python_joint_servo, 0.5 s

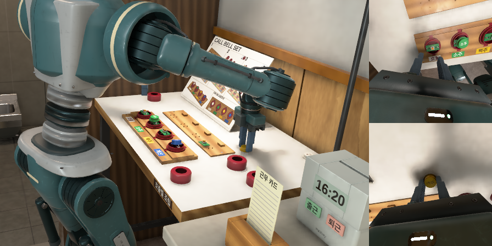R joints 68 41 -87 87 -107 77 -115, 491 -215 16, 0 0 -100, -31 -95 0, 29. L joints 88 49 -100 119 83 -80 26, 387 180 117, 0 0 -100, -69 -72 0, 36. Torso joints 464. Base. Camera -546 -920 575, 67 64 -37, 71 -70 7
right.servo_j([1.180, 0.711, -1.523, 1.516, -1.862, 1.352, -1.999])
right.gripper.move(0.029)
left.servo_j([1.530, 0.860, -1.744, 2.068, 1.447, -1.403, 0.458])
left.gripper.move(0.036)
torso.move(0.464)
base.move(0.000, 0.000, 0.000)

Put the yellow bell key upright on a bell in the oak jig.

right.servo_j([1.227, 0.723, -1.505, 1.651, -1.845, 1.433, -1.892])
right.gripper.move(0.021)
